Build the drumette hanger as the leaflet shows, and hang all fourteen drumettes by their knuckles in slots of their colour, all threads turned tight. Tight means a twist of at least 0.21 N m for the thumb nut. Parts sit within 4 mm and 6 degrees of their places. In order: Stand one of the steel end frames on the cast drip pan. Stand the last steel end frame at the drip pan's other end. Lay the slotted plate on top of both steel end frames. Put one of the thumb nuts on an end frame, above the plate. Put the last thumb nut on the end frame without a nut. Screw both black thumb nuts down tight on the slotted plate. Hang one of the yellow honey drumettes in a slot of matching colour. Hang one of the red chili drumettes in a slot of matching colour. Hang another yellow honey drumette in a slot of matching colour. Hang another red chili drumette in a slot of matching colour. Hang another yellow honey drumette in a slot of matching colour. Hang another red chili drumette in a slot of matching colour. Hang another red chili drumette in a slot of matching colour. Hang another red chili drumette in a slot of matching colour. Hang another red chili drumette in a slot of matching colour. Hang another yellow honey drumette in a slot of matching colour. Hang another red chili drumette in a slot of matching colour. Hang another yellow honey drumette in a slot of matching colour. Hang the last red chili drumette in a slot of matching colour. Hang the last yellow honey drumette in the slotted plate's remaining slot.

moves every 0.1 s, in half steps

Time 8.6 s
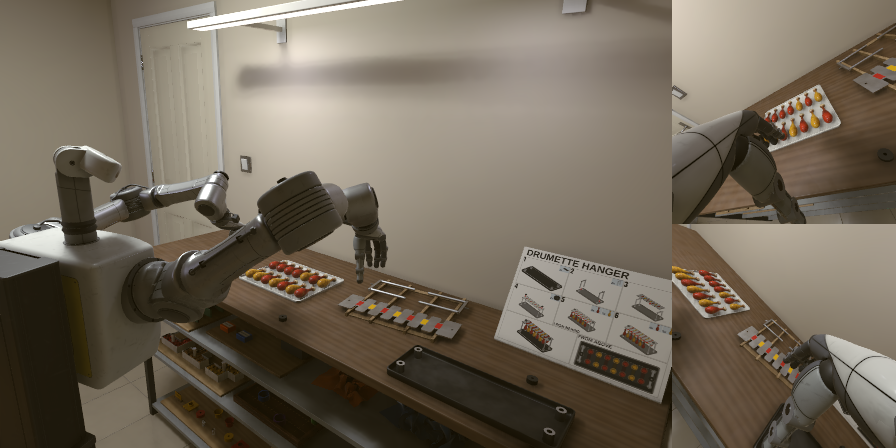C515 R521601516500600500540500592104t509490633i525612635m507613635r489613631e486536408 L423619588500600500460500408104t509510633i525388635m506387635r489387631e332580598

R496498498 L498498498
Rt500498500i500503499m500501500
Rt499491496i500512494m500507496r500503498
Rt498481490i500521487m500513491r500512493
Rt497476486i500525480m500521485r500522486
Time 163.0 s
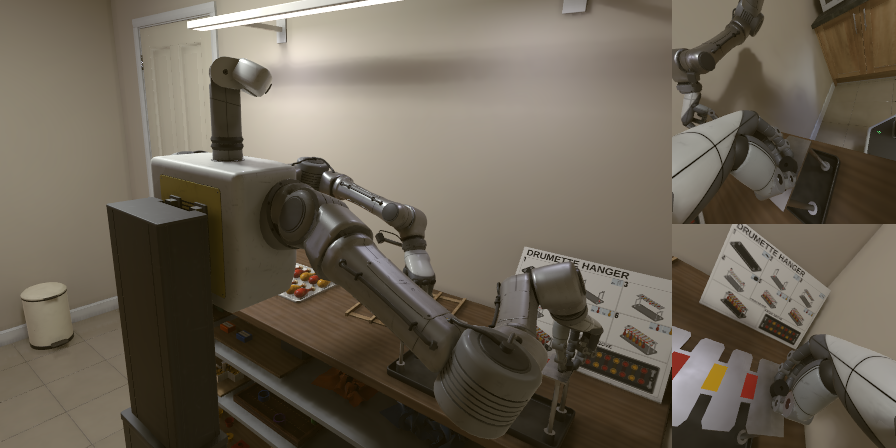C515 R623625450500600500586500552018t516533634i526568635m507566634r489547560e546578367 L553625511500600500481500598017t516466634i526432636m506434634r489453560e480551582

Rt503530488m499489495 Lt501472489i497517494
Rt503530488 Lt501472489
R498496500500504500500t503530488 L496498498500506500500t501472489
R498496500500526500500t503530488 L496498498500530500500t501472489
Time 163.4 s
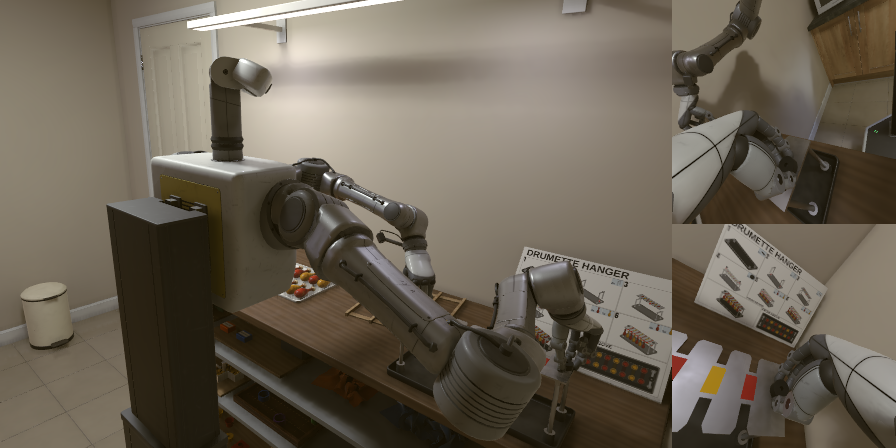C515 R623625450500600500587500549018t516533634i526568635m506565634r489547560e546579367 L553625511500600501483500599017t516466634i526432636m506434634r489453560e481552582

R498498500500552500500t503530488 L496498500500554500500t501472489
R498498500500566500500t503530488 L496498500500566500500t501472489e539524442
R498496502498564500500t503530488 L496498500500566502500t501472489
R498496502498540500500t503530488 L496496498500544502500t501472489
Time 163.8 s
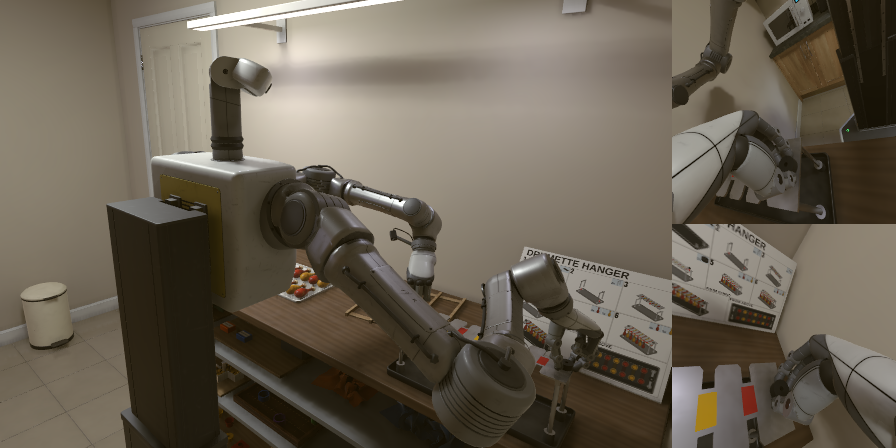C515 R623625450500600501600500509018t516533634i526568635m506565634r489547560e548587373 L553625511500600500525500597017t516466634i526432636m506434634r489453560e486556573

R498496500498516500500t503530488 Lt500472489
R498496500t503530489m500490496 Lt500472489
Rt503531488i497485495 Lt500472489
R496496500500500500500t503531488 L496498500500500500500t500472489
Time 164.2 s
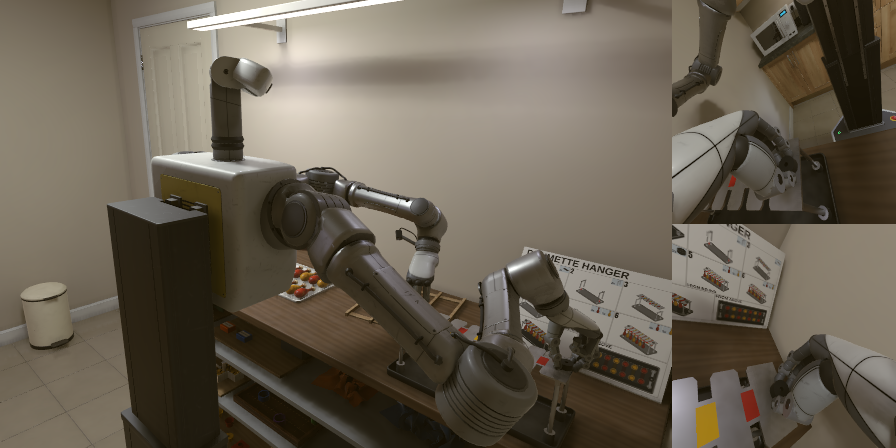C515 R623625450500600500600500502018t516532634i526567635m506565634r489547560e549588375 L553625511500600500532500595017t516466634i526432636m506434634r489453560e488557570

Rt503531488 Lt500472489
Rt503531488m500490495 Lt500472489
Rt503530488 Lt500472489
R496496500500500500500t503530488 L496498500500500500500t500472489
Rt503530488 Lt500473489
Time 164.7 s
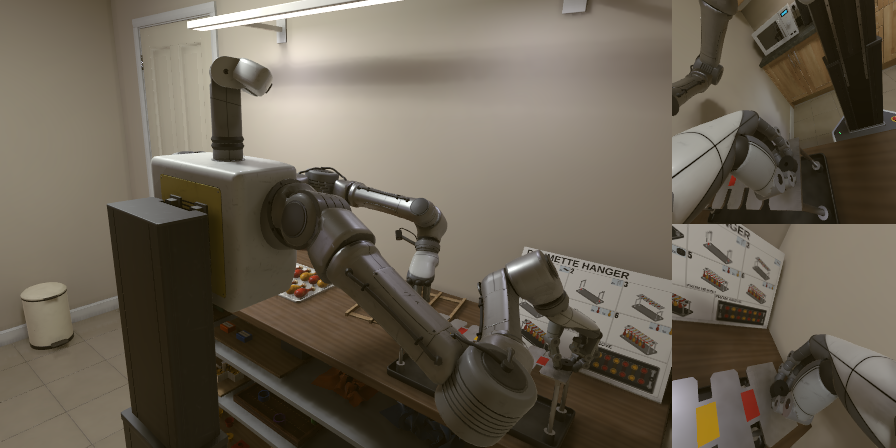C515 R622625450500600500600500502018t516533634i526568635m506565634r489547560e549588375 L553625511499600500530501595017t516466634i526431636m506434634r489453560e488557571

Rt502530488 Lt499473489
Rt502530488i497484494 Lt499473489
Rt502529489 Lt499474490m500510496
Rt501514496i499492498m500495498 Lt499487496i498508497m500505498
Rt500499500i501500500m500500501 Lt500501500i500501500m501500500
Ri500501500m500501500 Li500499500m500499500
Lt500501500
